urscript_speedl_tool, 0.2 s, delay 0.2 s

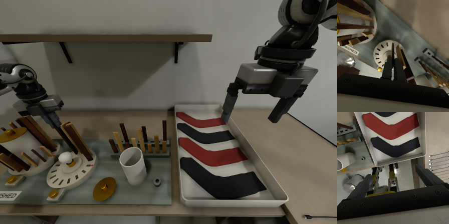R 203 171 221, 0 100 0, 100 0 -2, 110. L -470 314 353, 0 100 0, 92 0 38, 7. Base. Camera 547, 0 58 82, 100 0 0

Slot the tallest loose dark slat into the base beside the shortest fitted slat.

speedl(in_tool([0.000, 0.000, 0.000, 0.00, 0.00, 0.00]), a=5) # right
rq_move(0) # right
speedl(in_tool([0.000, 0.000, 0.037, 0.00, 0.00, 0.00]), a=5) # left
rq_move(255) # left
set_base([0.000, 0.000, 0.00])
